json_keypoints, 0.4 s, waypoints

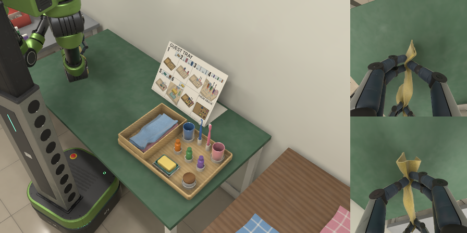R 419 131 156, 0 0 -100, -82 57 0, 0, tips 0 -7 142, 12 9 145, -12 12 145. L 516 270 157, 0 0 -100, 82 -57 0, 0, tips 0 5 142, 12 -12 145, -12 -10 145. Base. Camera -697 -1157 1312, 60 35 -72, 51 -86 0
{"right": {"points": [418.8, 131.7, 275.9, 427.7, 125.6, 156.0, 411.0, 137.3, 155.9], "thumb": [0.0, -7.1, 142.3], "index": [11.5, 9.0, 145.0], "middle": [-11.5, 11.8, 144.6]}, "left": {"points": [515.4, 270.3, 276.7, 524.1, 264.4, 156.8, 507.7, 275.9, 156.7], "thumb": [0.0, 5.5, 142.3], "index": [11.5, -11.7, 145.4], "middle": [-11.5, -10.1, 145.1]}, "base": [0.0, 0.0, 0.000]}

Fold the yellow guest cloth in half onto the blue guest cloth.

{"right": {"points": [419.0, 131.6, 276.5, 427.7, 125.9, 156.5, 411.2, 137.2, 156.4], "thumb": [0.0, 1.6, 138.3], "index": [11.5, -0.1, 141.1], "middle": [-11.5, 5.4, 142.0]}, "left": {"points": [516.4, 271.0, 276.9, 525.2, 265.1, 156.9, 508.7, 276.4, 156.9], "thumb": [0.0, -2.4, 138.7], "index": [11.5, -2.2, 141.5], "middle": [-11.5, -1.0, 141.2]}, "base": [-4.7, -3.0, -0.049]}
